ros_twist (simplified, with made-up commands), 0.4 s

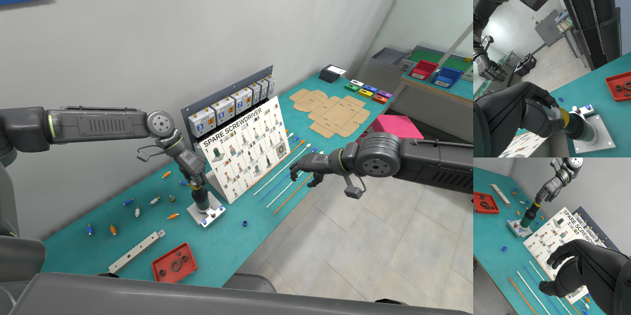R 401 -167 257, 0 0 -100, 50 87 0, 31, tips 13 18 105, 20 61 105, 5 61 105, -8 34 56, -18 33 50. L 396 159 219, -4 3 -100, 43 90 1, 19, tips 16 -24 104, 20 -55 106, 5 -56 105, -9 -35 48, -18 -35 43. Base. Head 4 52. Camera 125 5 703, 61 5 -79, 8 -100 0

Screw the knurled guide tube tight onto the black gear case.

right_twist: {linear: {x: 0.000, y: 0.002, z: 0.000}, angular: {x: 0.00, y: 0.00, z: 0.00}}
right_gripper: {position: 0.031}
right_thumb: {thumb_x: 0.000, thumb_y: 0.000, thumb_z: 0.000}
right_index: {index_x: 0.000, index_y: 0.000, index_z: 0.000}
right_middle: {middle_x: 0.000, middle_y: 0.000, middle_z: 0.000}
right_ring: {ring_x: 0.000, ring_y: 0.000, ring_z: 0.000}
right_little: {little_x: 0.000, little_y: 0.000, little_z: 0.000}
left_twist: {linear: {x: -0.002, y: 0.001, z: -0.002}, angular: {x: -0.01, y: -0.04, z: -1.54}}
left_gripper: {position: 0.004}
left_thumb: {thumb_x: 0.000, thumb_y: 0.000, thumb_z: 0.000}
left_index: {index_x: 0.000, index_y: 0.000, index_z: 0.000}
left_middle: {middle_x: 0.000, middle_y: 0.000, middle_z: 0.000}
left_ring: {ring_x: 0.000, ring_y: 0.000, ring_z: 0.000}
left_little: {little_x: 0.000, little_y: 0.000, little_z: 0.000}
cmd_vel: {linear: {x: 0.000, y: 0.000}, angular: {z: 0.000}}
head: {pan: 0.00, tilt: 0.00}
